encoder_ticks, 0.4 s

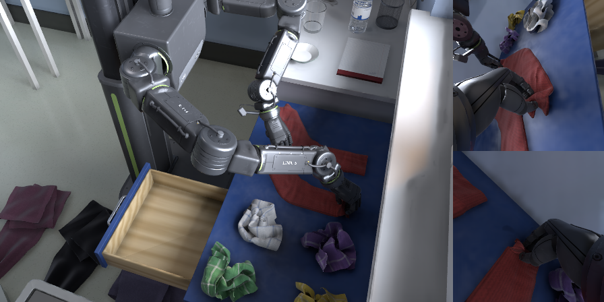R joints 87 35 -110 71 63 -41 54, 673 -222 123, 0 0 -100, 100 0 0, 10, tips 12 26 105, 18 47 106, 3 50 105, -10 49 102, -23 51 92. L joints 92 11 -117 110 39 -52 71, 433 -88 123, 11 8 -99, -64 77 -1, 14, tips 13 -26 105, 17 -54 106, 4 -51 105, -10 -49 102, -23 -52 92. Torso joints 563. Base. Camera 606 -992 1217, -23 60 -77, 95 32 -3
3034,2451,794,2852,2765,1584,2665,10,12,26,105,18,47,106,3,50,105,-10,49,102,-23,51,92,3097,2169,713,3294,2497,1459,2859,14,13,-26,105,17,-54,106,4,-51,105,-10,-49,102,-23,-52,92,563,0,0,2048

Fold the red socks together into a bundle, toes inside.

3033,2461,792,2874,2751,1580,2680,0,12,35,105,18,39,104,3,42,105,-10,39,103,-24,41,92,3096,2159,713,3277,2507,1465,2850,0,13,-34,105,17,-45,106,4,-42,106,-10,-40,102,-23,-43,92,563,0,0,2048
